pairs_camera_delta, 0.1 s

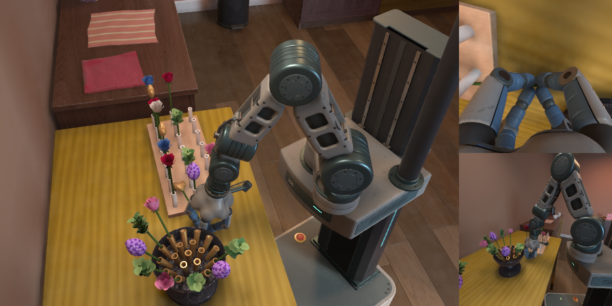R -67 195 1244, -22 66 72, -28 66 -70, 8, tips 0 -14 157, 15 0 157, 0 13 157, -14 0 156. Base. Camera 1847, 0 -70 -71

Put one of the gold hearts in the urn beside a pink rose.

position x=+11 y=+5 z=-5 rotation rx=+0.0 ry=-1.9 rz=-1.9 grip=-8 thumb thumb_x=+0 thumb_y=+3 thumb_z=-1 index index_x=-4 index_y=+0 index_z=-2 middle middle_x=+0 middle_y=-7 middle_z=-3 ring ring_x=+3 ring_y=+0 ring_z=-1
